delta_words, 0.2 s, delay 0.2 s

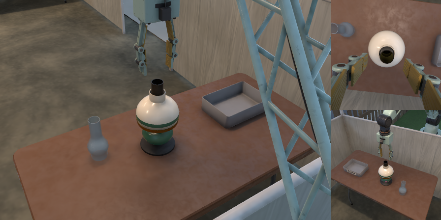R -24 507 939, 0 100 0, 86 0 52, 88. Camera 1611, 1 60 80, 100 -1 0

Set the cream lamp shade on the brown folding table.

R right 1 down 58 away 1
